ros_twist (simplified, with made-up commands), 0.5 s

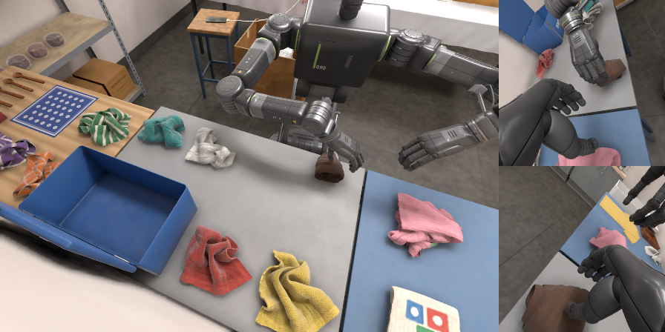R 454 85 861, 0 11 -99, 3 99 11, 50, tips 15 14 125, 21 79 125, 4 80 125, -13 80 121, -28 82 110. L 478 259 966, 0 0 -100, -26 97 0, 55, tips 14 -12 125, 21 -82 125, 4 -82 126, -13 -82 122, -28 -85 109. Base. Camera 964 -108 1514, -53 -14 -84, -25 97 0

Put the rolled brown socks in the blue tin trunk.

right_twist: {linear: {x: 0.000, y: 0.001, z: 0.002}, angular: {x: 0.01, y: -0.01, z: 0.00}}
right_gripper: {position: 0.052}
right_thumb: {thumb_x: 0.000, thumb_y: -0.002, thumb_z: 0.000}
right_index: {index_x: 0.000, index_y: 0.003, index_z: 0.000}
right_middle: {middle_x: 0.000, middle_y: 0.002, middle_z: 0.000}
right_ring: {ring_x: 0.000, ring_y: 0.003, ring_z: 0.000}
right_little: {little_x: 0.000, little_y: 0.003, little_z: 0.000}
left_twist: {linear: {x: 0.000, y: 0.000, z: 0.000}, angular: {x: 0.00, y: 0.00, z: 0.00}}
left_gripper: {position: 0.055}
left_thumb: {thumb_x: 0.000, thumb_y: 0.000, thumb_z: 0.000}
left_index: {index_x: 0.000, index_y: 0.000, index_z: 0.000}
left_middle: {middle_x: 0.000, middle_y: 0.000, middle_z: 0.000}
left_ring: {ring_x: 0.000, ring_y: 0.000, ring_z: 0.000}
left_little: {little_x: 0.000, little_y: 0.000, little_z: 0.000}
cmd_vel: {linear: {x: 0.000, y: 0.000}, angular: {z: 0.000}}
